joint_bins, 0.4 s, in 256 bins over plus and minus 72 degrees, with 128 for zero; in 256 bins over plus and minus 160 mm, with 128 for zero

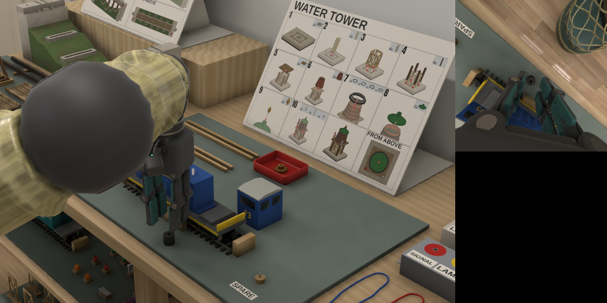R joints 127 23 62 109 -60 -71 26, 646 26 71, -1 0 -100, -72 70 0, 28. Torso joints 441. Camera 393 -1005 734, 29 84 -46, 94 -33 -1

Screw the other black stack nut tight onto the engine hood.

126 128 128 129 126 129 119 65 128
